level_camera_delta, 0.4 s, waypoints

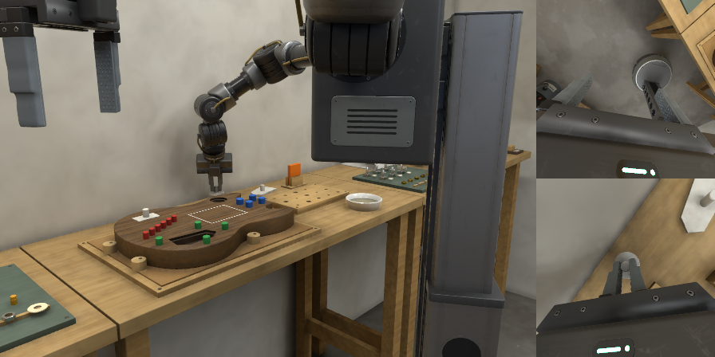R -174 393 1481, -3 91 42, 100 0 8, 14. L -188 39 460, 0 100 0, 23 0 97, 110. Base. Camera 443, 0 24 97, 100 1 0

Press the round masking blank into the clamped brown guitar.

R505433454500505500493 L500500500 B500500500
